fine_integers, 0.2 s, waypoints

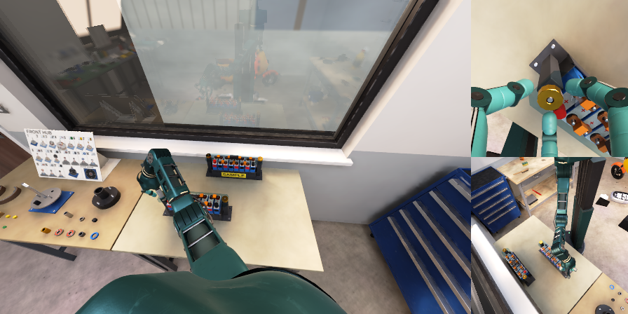R 221 550 1006, 0 0 -100, 69 -73 0, 43, tips 0 -29 152, 26 15 153, -26 15 152. Base. Head 34 46. Camera 97 45 1651, 57 39 -72, 56 -83 0
22066,55045,100597,29179,11605,-38,4263,0,-2936,15248,2563,1480,15253,-2588,1494,15232,0,0,0,5990,8011

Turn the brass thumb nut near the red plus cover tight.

22201,55397,100582,30306,8228,-41,4268,0,-2929,15240,2565,1508,15248,-2590,1522,15227,-8,0,3,5989,8011
